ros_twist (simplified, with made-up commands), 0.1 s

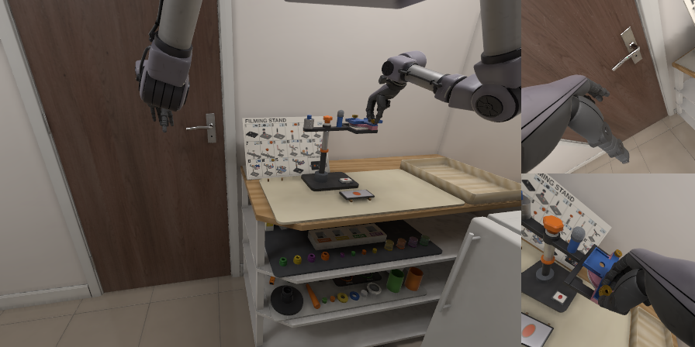R 445 -379 306, 0 1 -100, 100 0 0, 17, tips 15 30 124, 22 62 125, 5 62 125, -12 41 57, -27 38 52. L 592 425 272, 0 0 -100, -100 0 0, 96, tips 15 12 123, 26 -105 124, 5 -106 125, -16 -106 122, -40 -102 103. Base. Camera -417 247 471, 91 -18 -38, -19 -98 1

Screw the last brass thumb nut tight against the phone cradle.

right_twist: {linear: {x: 0.002, y: -0.004, z: 0.000}, angular: {x: 0.02, y: 0.00, z: -2.07}}
right_gripper: {position: 0.002}
right_thumb: {thumb_x: 0.000, thumb_y: 0.000, thumb_z: 0.000}
right_index: {index_x: 0.000, index_y: 0.000, index_z: 0.000}
right_middle: {middle_x: 0.000, middle_y: 0.000, middle_z: 0.000}
right_ring: {ring_x: 0.000, ring_y: 0.000, ring_z: 0.000}
right_little: {little_x: -0.002, little_y: 0.012, little_z: -0.012}
left_twist: {linear: {x: 0.000, y: 0.000, z: 0.000}, angular: {x: 0.00, y: 0.00, z: 0.00}}
left_gripper: {position: 0.096}
left_thumb: {thumb_x: 0.000, thumb_y: 0.000, thumb_z: 0.000}
left_index: {index_x: 0.000, index_y: 0.000, index_z: 0.000}
left_middle: {middle_x: 0.000, middle_y: 0.000, middle_z: 0.000}
left_ring: {ring_x: 0.000, ring_y: 0.000, ring_z: 0.000}
left_little: {little_x: 0.000, little_y: 0.000, little_z: 0.000}
cmd_vel: {linear: {x: 0.000, y: 0.000}, angular: {z: 0.00}}
